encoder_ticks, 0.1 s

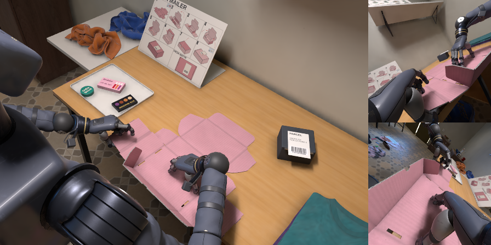R joints 16 25 -26 93 61 -74 -58, 461 -121 796, 2 3 -100, 17 98 4, 96, tips 15 -11 122, 21 106 124, 4 102 126, -13 107 122, -28 104 102. L joints 13 54 -55 102 20 6 33, 461 142 824, 33 -50 -80, -66 48 -57, 41, tips 15 -8 117, 15 -85 119, 6 -44 75, -10 -40 66, -21 -39 59. Torso joints 752. Base. Camera -72 -449 1752, 58 37 -73, 57 -82 4
2229,2330,1755,3109,2746,1201,1388,96,15,-11,122,21,106,124,4,102,126,-13,107,122,-28,104,102,2194,2662,1423,3203,2277,2121,2423,41,15,-8,117,15,-85,119,6,-44,75,-10,-40,66,-21,-39,59,752,0,0,2048

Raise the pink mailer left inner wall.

2226,2326,1752,3093,2741,1207,1384,96,18,-7,123,21,106,124,2,102,127,-13,107,122,-28,104,102,2335,2725,1297,3251,2285,2125,2487,41,15,-9,118,15,-85,119,6,-44,75,-10,-40,67,-21,-39,59,751,0,0,2048
